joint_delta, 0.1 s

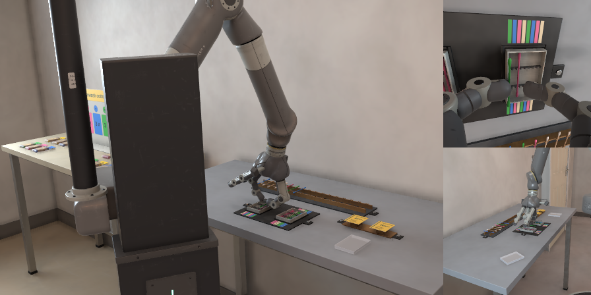R joints 71 33 -4 125 27 36 -144, 240 -377 31, 24 13 -96, 85 46 27, 13, tips 0 -19 158, 30 125 157, 0 17 160, -30 125 157. Torso joints 756. Base. Camera -1118 135 580, 93 -26 -24, -28 -96 -5

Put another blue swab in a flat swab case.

R433494465510480460572501t500500500i500500500m500499500r500500500 B500500500
